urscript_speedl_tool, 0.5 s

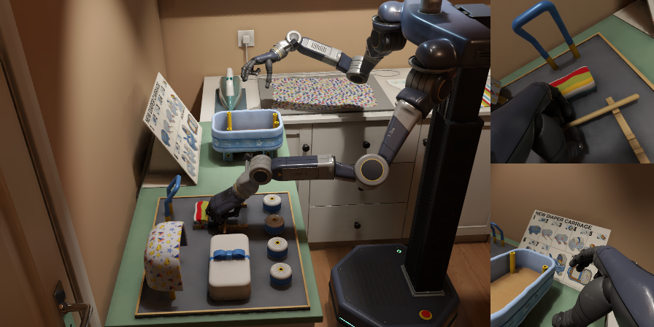R 18 752 1805, -26 79 -56, -90 -40 -15, 79, tips 15 0 125, 24 94 126, 6 94 125, -10 40 67, -22 39 60. L -99 954 1203, -2 99 17, 99 0 11, 9, tips 18 -30 106, 18 -64 108, 6 -44 74, -10 -40 66, -21 -39 59. Base. Camera 973, -2 53 85, 100 3 0

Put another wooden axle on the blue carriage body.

speedl(in_tool([0.000, 0.000, 0.000, 0.00, 0.00, 0.00]), a=5) # right
rq_move(43) # right
set_thumb([0.000, 0.000, 0.000]) # right
set_index([0.000, 0.000, 0.000]) # right
set_middle([0.000, 0.000, 0.000]) # right
set_ring([0.000, 0.000, 0.000]) # right
set_little([0.000, 0.000, 0.000]) # right
speedl(in_tool([0.000, 0.002, 0.004, -0.02, 0.02, 0.00]), a=5) # left
rq_move(251) # left
set_thumb([0.000, -0.011, 0.000]) # left
set_index([0.000, 0.010, 0.001]) # left
set_middle([0.000, 0.000, 0.000]) # left
set_ring([0.000, 0.000, 0.000]) # left
set_little([0.000, 0.000, 0.000]) # left
set_base([0.000, 0.000, 0.000])
